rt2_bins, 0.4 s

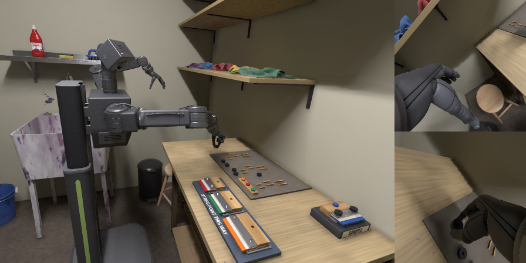R 632 -31 87, 1 0 -100, 96 28 0, 10, tips 13 24 104, 12 55 105, 5 37 53, -8 34 48, -18 34 43. L 379 450 372, 0 0 -100, -100 0 0, 81, tips 13 10 103, 18 -89 104, 3 -90 105, -11 -90 102, -24 -88 86. Base. Camera 27 -1065 559, 39 87 -31, 92 -40 6

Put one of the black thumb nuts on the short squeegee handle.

0 84 66 131 129 129 107 255 128 128 128 128 128 128 128 128 128 128 129 127 128 128 128 128 128 128 128 128 128 0 128 128 128 128 128 128 128 128 128 128 128 128 128 128 128 128 128 128
